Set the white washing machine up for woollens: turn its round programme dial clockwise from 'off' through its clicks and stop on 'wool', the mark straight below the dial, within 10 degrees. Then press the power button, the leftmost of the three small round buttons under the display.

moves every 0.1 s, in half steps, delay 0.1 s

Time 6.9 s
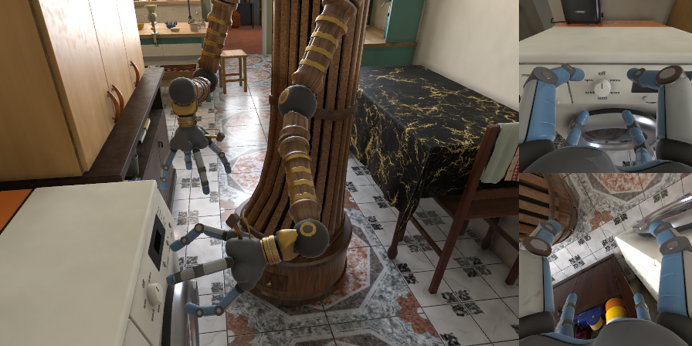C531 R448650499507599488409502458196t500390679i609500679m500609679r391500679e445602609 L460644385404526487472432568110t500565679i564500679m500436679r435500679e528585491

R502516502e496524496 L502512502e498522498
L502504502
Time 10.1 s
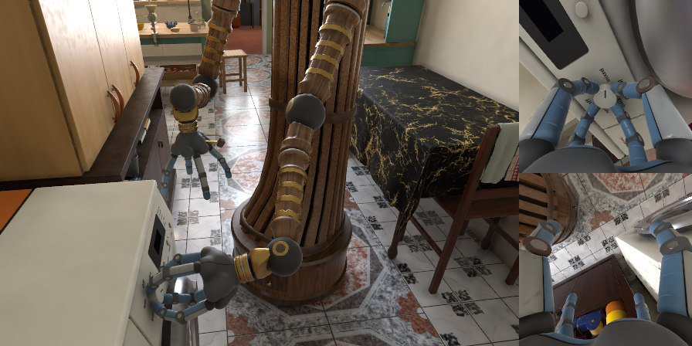C531 R448654498507599488409502458196t500390679i609500679m500609679r391500679e444607609 L446652381404526487523595521036t500528677i528499677m500472677r472500677e533587482

L504498502409526490500i462503475m501537476r536501477
L504498502421522491500
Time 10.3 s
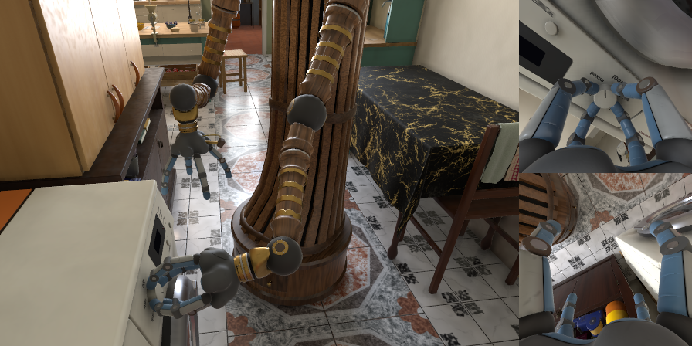C531 R448654498507599488409502458196t500390679i609500679m500609679r391500679e444607609 L446651381404526487528595484036t500528677i528499677m500472677r472500677e534588482

L504498504435518492500
L504498504453512493500
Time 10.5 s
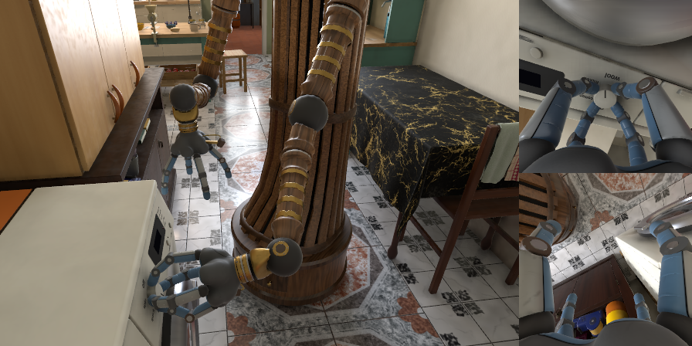C531 R448654498507599488409502458196t500390679i609500679m500609679r391500679e444607609 L446651381404526487529584454036t500528677i528499677m500472677r472500677e535588481

L504500504470508496500e496496494
L504500504486504497500
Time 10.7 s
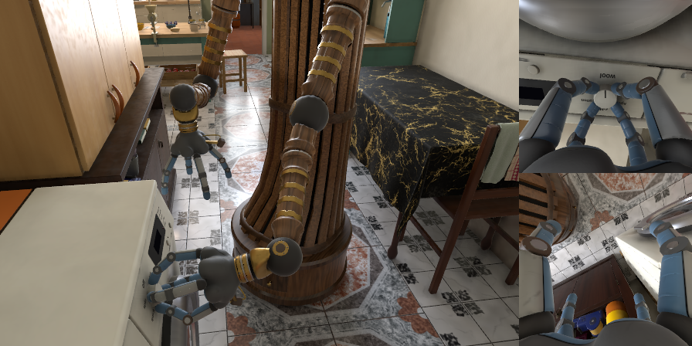C531 R448654498507599488409502458196t500390679i609500679m500609679r391500679e444607609 L446651381404526487528573437036t500528677i528500677m500472677r472500677e535588482

hold
hold
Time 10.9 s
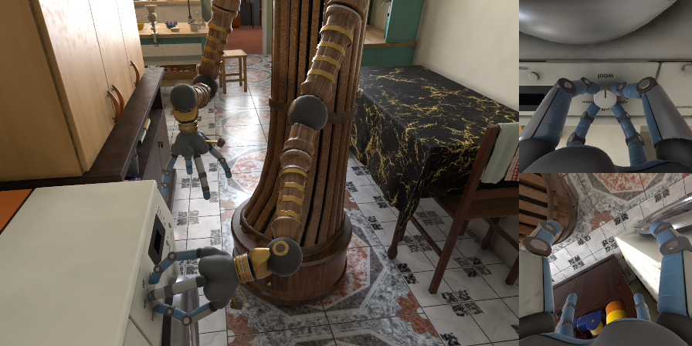C531 R448654499507599488409502458196t500390679i609500679m500609679r391500679e444607609 L446651381404526487528568432036t500528677i528500677m500472677r472500677e534588482

L506498504t500479488i470502482m501529483r528501484
L512498505t500493496i489501495m500511495r510500495
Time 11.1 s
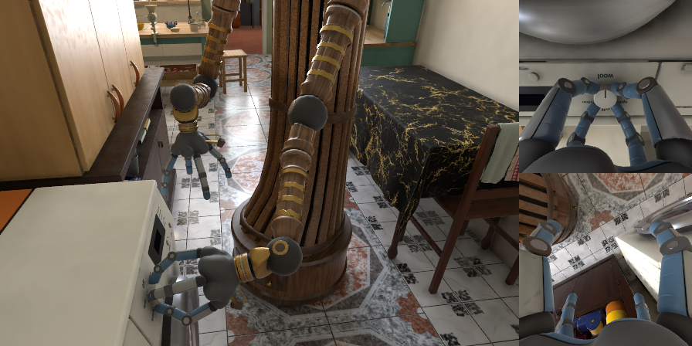C531 R448654498507599488409502458196t500390679i609500679m500609679r391500679e444607609 L446651381404526487528568432036t500528677i528500677m500472677r472500677e534588482

L527494508t500501500i501500500m500499500r499500500
L541490517500500502500t500501500
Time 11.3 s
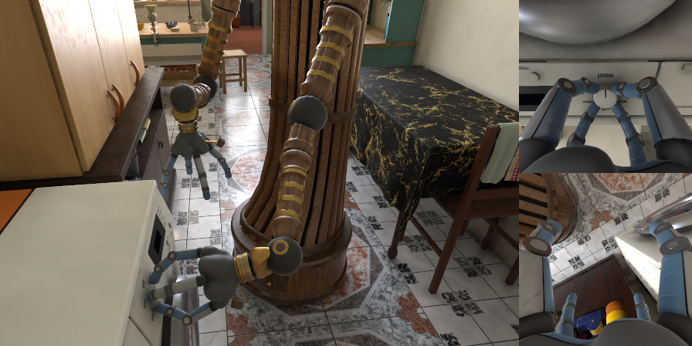C531 R448654498507599488409502458196t500390679i609500679m500609679r391500679e444607609 L446651381404526487528568432038t500529678i529500678m499472678r471500677e534588482

L552488537499494508500t500501500i502500500m500498500r499500500
R502498504 L550490557497488514500t500506501i507500501m500494501r495500501
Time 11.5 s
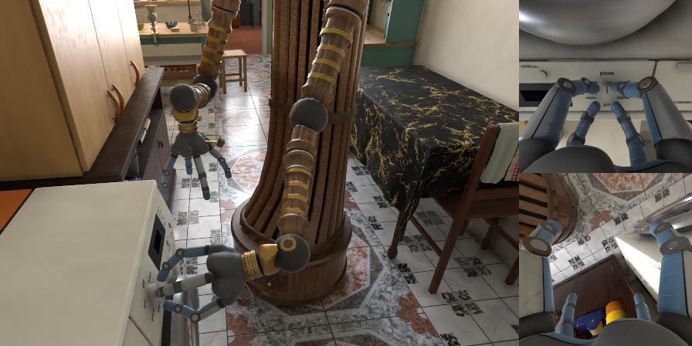C531 R448654498507599488409502458196t500390679i609500679m500609679r391500679e444607609 L452650383404525486528568432038t500529678i529500677m500471677r471500677e536591486

L535496572495484516500t500512501i512500501m500488501r488500501
L517500579493482518500t500516501i517500501m500483501r483500501
